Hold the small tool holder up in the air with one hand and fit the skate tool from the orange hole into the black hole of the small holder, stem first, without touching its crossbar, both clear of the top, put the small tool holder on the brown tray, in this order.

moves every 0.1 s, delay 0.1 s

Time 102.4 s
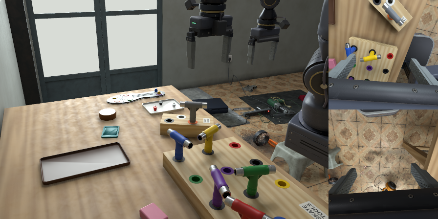C524 R595577534500600500415500448110e661481513 L530557451500600500585500552110e588473405

R501499500 L501499500
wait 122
R498502497498501500460 L503501500500499500500
R494504493495503500460 L504503501500498500500
R489507488491506500460 L506505503500496500500
R484510485487508500460 L507507504500495500500
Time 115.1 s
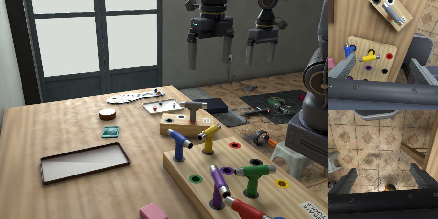C524 R593578532500600495413498451100e659482514 L531558451500600500584500554110e588473405

R480512482485508501460 L509510506500493500500
R479512481484509501463 L511513508500491501500
R478512480483510500500 L513515509500490501500
R478512480483510500500 L514516509500490500500
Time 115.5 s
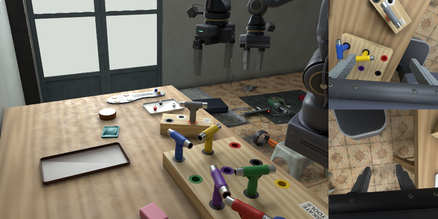C524 R584583525498596473407488464043e652489519 L534563454500600500578500563110e587473405

R478512480483509501500 L514516509500489500500
R478512481484510501500 L514516509501489500500
R478511481484510501500 L514516509501489500500
R478511481483510501500 L513516509500489500500
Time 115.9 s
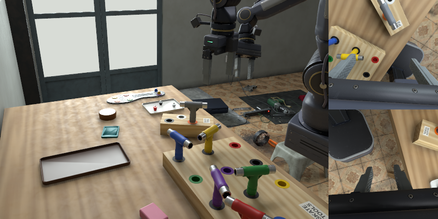C524 R574589517492587451403481482042e645498526 L540570458500600500566500575110e585473407

R477511481483509501500 L513515509500490500500
R477511481483509500500 L514516509500490500500
R477510482484510500500 L514516509500489500500
R477510482484510501500 L514516509500489500500
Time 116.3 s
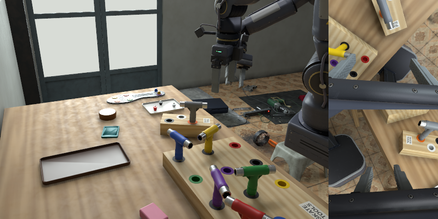C524 R563594509485572433402479500042e639510531 L545577462500600500554500584110e582473409

R478510482483510501500 L514516509500489500500
R478510482483510501500 L514516509501490500500
R477510483484510500500 L513515509501490500500
R476510483484510500500 L513516509500489500500
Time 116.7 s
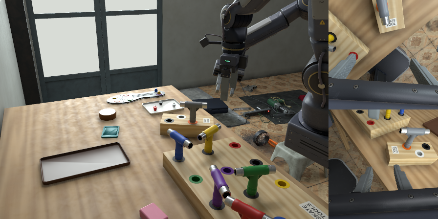C524 R553599501473554420404481520042e635523536 L550585467500600500540500592110e577474413

R477509484484510501500 L513516509500489500500
R478509484484510501500 L513515509500490500500
R477509484484510501500 L513515508500490500500
R477510484483510500500 L513514508500490500500
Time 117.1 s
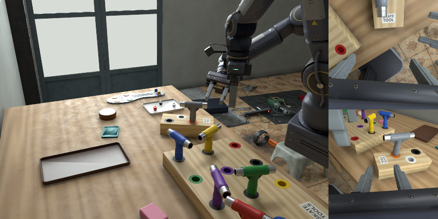C524 R543603494461534414408488537042e631537537 L555592471500600500524500597110e572475419

R478509486484509500500 L510511506500492501500
R480508486486508501500 L509509505501494501500
R485506490489507501500 L506506503501496500500
R491503494493505500500 L504504503500497500500
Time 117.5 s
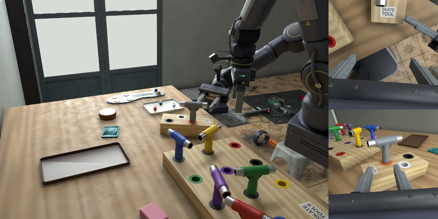C524 R533607488451515414413497550042e627553536 L559597473500600500513500599110e568476425

R496501497
R500500499499501500500
hold
hold
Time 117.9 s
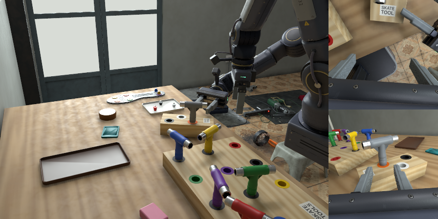C524 R531608487448511416415500553042e627557535 L560598474500600500511500599110e567477427

hold
hold
R502498499 L502499499
L502498499
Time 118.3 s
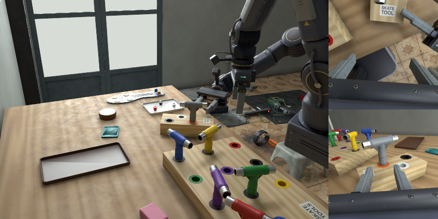C524 R531608487448511416415500553042e627557535 L560598474500600500511500599110e567477427

hold
L502499500
hold
hold
hold
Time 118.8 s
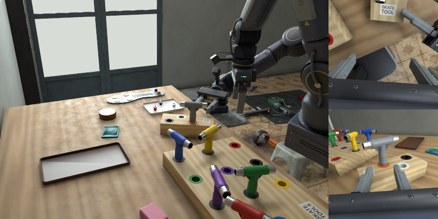C524 R531608487448511416415500553042e627557535 L560597474500600500511500599110e567477427

hold
hold
hold
hold
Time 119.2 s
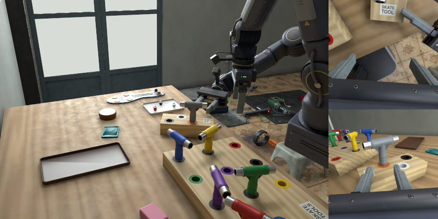C524 R531608487448511416415500553042e627557535 L560597474500600500511500599110e567477427

hold
hold
hold
hold
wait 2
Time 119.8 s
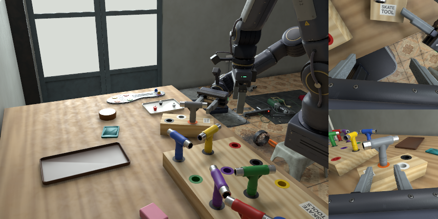C524 R531608487448511416415500553042e627557535 L560597474500600500511500599110e567477427

hold
hold
hold
hold
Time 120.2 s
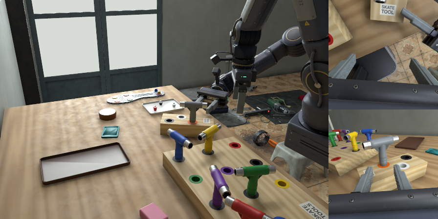C524 R531608487448511416415500553042e627557535 L560597474500600500511500599110e567477427

hold
hold
hold
hold
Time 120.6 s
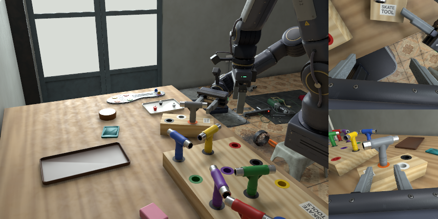C524 R531608487448511416415500553042e627557535 L560597474500600500511500599110e567477427

hold
hold
hold
hold
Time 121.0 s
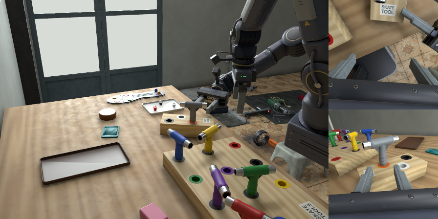C524 R531608487448511416415500553042e627557535 L560597474500600500511500599110e567477427

hold
R498499495
R495499489500499501500
R491500482
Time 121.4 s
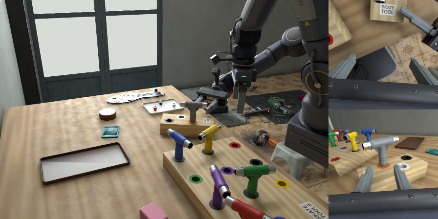C524 R531608486448511415415500553042e626557535 L560597474500600500511500599110e567477427

R488500478
R487500476
R488499478
R491499483
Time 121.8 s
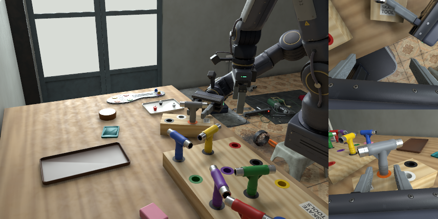C524 R525608477448510415414500552042e622559529 L560597474500600500511500599110e567477427

R494499489
R497498494
R499499497
hold
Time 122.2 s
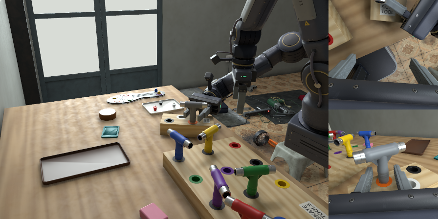C524 R522608472448510415415500552042e619560525 L560597474500600500511500599110e567477427

R501499499
R502499499500500500460
R502499499500500500460
R501499500500500500460
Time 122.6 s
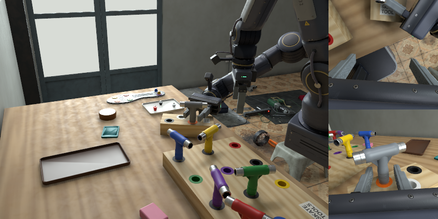C524 R522608472448510415415500552042e619560525 L560597474500600500511500599110e567477427

R501499500500500500463
hold
hold
hold
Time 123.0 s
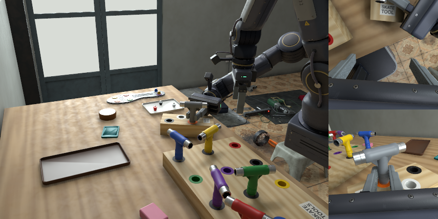C524 R522608472448510415415500552020e619560525 L560597474500600500511500599110e567477427

R501495500
R501490500
R501483500
R502478499
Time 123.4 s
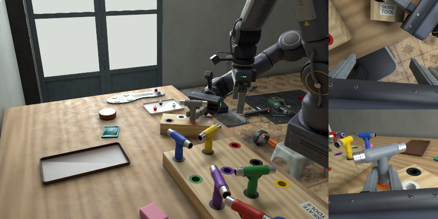C524 R522606472448510415415500552020e619559525 L560597474500600500511500599110e567477427

R502476500
R502476501
R503474508
R506473517500501500500
